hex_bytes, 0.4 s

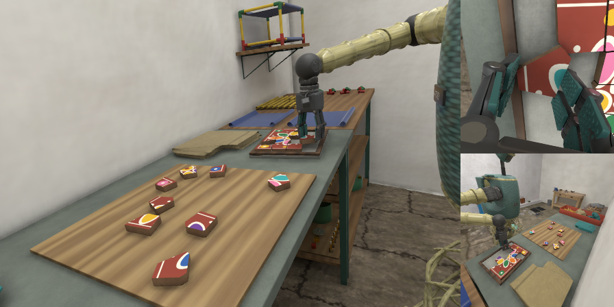R 253 287 982, 0 100 1, -75 0 66, 52. Base. Camera 344, -4 31 95, 99 13 0

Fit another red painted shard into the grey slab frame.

7FF7FC87D800800800A37800800800
